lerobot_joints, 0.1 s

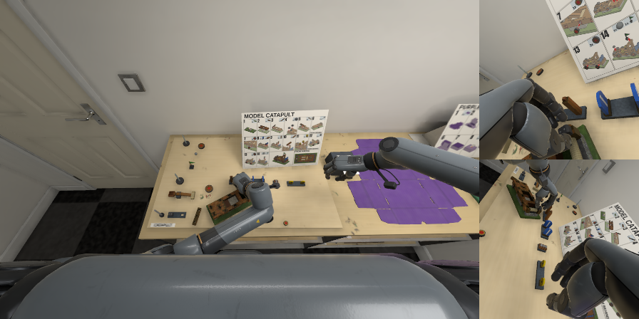R joints 7 92 -34 106 124 -42 -72, 433 -391 183, 1 0 -100, 42 91 0, 19, tips 17 29 124, 25 64 125, 6 65 125, -13 40 67. L joints 7 2 -60 81 -36 -88 96, 438 -15 77, 7 8 -99, -85 -52 -10, 18, tips 17 -30 124, 25 -64 125, 6 -64 124, -13 -40 66. Torso joints 871. Base. Head 0 56. Camera 121 0 774, 56 0 -83, 0 -100 0
{"right_j1.pos": 6.8, "right_j2.pos": 91.9, "right_j3.pos": -34.2, "right_j4.pos": 106.1, "right_j5.pos": 123.7, "right_j6.pos": -42.1, "right_j7.pos": -71.6, "right_grip.pos": 20, "right_thumb_x.pos": 16.9, "right_thumb_y.pos": 29.4, "right_thumb_z.pos": 123.5, "right_index_x.pos": 25.1, "right_index_y.pos": 64.4, "right_index_z.pos": 124.7, "right_middle_x.pos": 5.6, "right_middle_y.pos": 65.1, "right_middle_z.pos": 124.8, "right_ring_x.pos": -13.1, "right_ring_y.pos": 40.3, "right_ring_z.pos": 66.6, "left_j1.pos": 6.8, "left_j2.pos": 1.5, "left_j3.pos": -60.0, "left_j4.pos": 81.3, "left_j5.pos": -36.4, "left_j6.pos": -88.0, "left_j7.pos": 95.6, "left_grip.pos": 19, "left_thumb_x.pos": 17.1, "left_thumb_y.pos": -29.5, "left_thumb_z.pos": 123.6, "left_index_x.pos": 25.1, "left_index_y.pos": -64.5, "left_index_z.pos": 125.2, "left_middle_x.pos": 5.6, "left_middle_y.pos": -64.2, "left_middle_z.pos": 124.2, "left_ring_x.pos": -13.1, "left_ring_y.pos": -39.9, "left_ring_z.pos": 66.4, "t1.pos": 871.0, "forward.pos": 0.0, "left.pos": 0.0, "turn_left.pos": 0.0, "pan.pos": -0.1, "tilt.pos": 55.9}

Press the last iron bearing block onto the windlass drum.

{"right_j1.pos": 6.8, "right_j2.pos": 92.0, "right_j3.pos": -34.2, "right_j4.pos": 106.2, "right_j5.pos": 123.7, "right_j6.pos": -42.1, "right_j7.pos": -71.6, "right_grip.pos": 19, "right_thumb_x.pos": 17.0, "right_thumb_y.pos": 29.3, "right_thumb_z.pos": 123.5, "right_index_x.pos": 24.8, "right_index_y.pos": 64.1, "right_index_z.pos": 124.7, "right_middle_x.pos": 5.6, "right_middle_y.pos": 65.2, "right_middle_z.pos": 125.1, "right_ring_x.pos": -13.3, "right_ring_y.pos": 40.3, "right_ring_z.pos": 66.3, "left_j1.pos": 6.3, "left_j2.pos": 2.0, "left_j3.pos": -59.3, "left_j4.pos": 87.2, "left_j5.pos": -36.6, "left_j6.pos": -91.2, "left_j7.pos": 91.3, "left_grip.pos": 22, "left_thumb_x.pos": 17.1, "left_thumb_y.pos": -27.5, "left_thumb_z.pos": 123.6, "left_index_x.pos": 24.9, "left_index_y.pos": -65.0, "left_index_z.pos": 124.7, "left_middle_x.pos": 5.6, "left_middle_y.pos": -65.2, "left_middle_z.pos": 124.2, "left_ring_x.pos": -13.1, "left_ring_y.pos": -40.0, "left_ring_z.pos": 66.4, "t1.pos": 871.1, "forward.pos": 0.0, "left.pos": 0.0, "turn_left.pos": 0.0, "pan.pos": -0.1, "tilt.pos": 55.9}
